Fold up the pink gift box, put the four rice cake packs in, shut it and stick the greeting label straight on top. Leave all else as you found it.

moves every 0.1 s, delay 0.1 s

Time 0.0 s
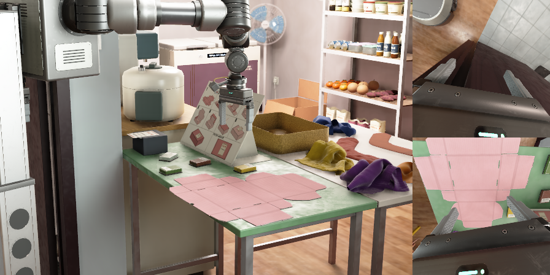C514 R525623760500600500432500573110e519529705 L314641871500600500431500573110e270545839

hold
B495500500
B484500500
B469500500
B456500500
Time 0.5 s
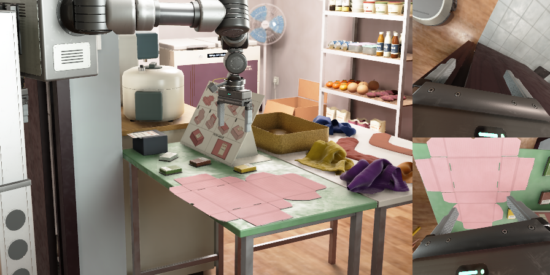C514 R522624758499600500432500573110e517529703 L312641869500600499431500573110e268545837

B447500500
B443500500
B445500500
B453500500
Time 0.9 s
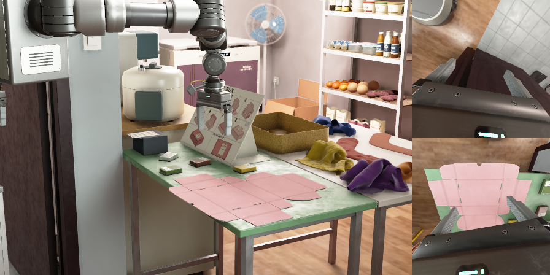C514 R504623740500600500432500573110e501529688 L294640851500600500431500573110e253545822

B465500499
B480500499
hold
hold
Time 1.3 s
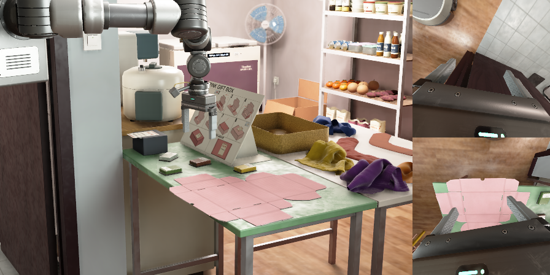C514 R495623731500600501432500573110e489529677 L284640843500600500432500573110e241545811

hold
hold
hold
hold
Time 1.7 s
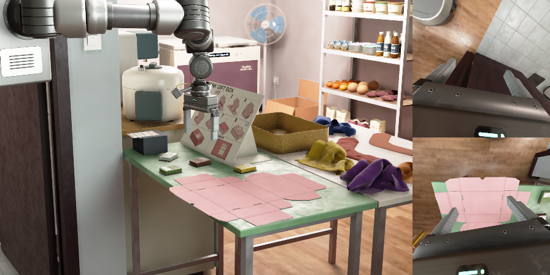C514 R496623732500600500432500573110e490529677 L285641844500600500432500573110e241545811

hold
hold
hold
hold
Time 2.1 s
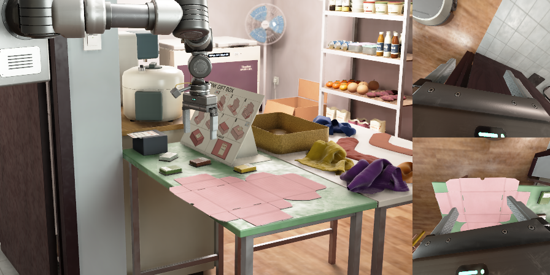C514 R495623732500600500432500573110e490529677 L285641843500600500432500573110e241545811

R497501499500497500500 L505500497500504500500
R493502498500492500496 L513501495500510500495
R489505498500486500500 L524503491500518500500
R486508497500480500492 L532504488500524499491
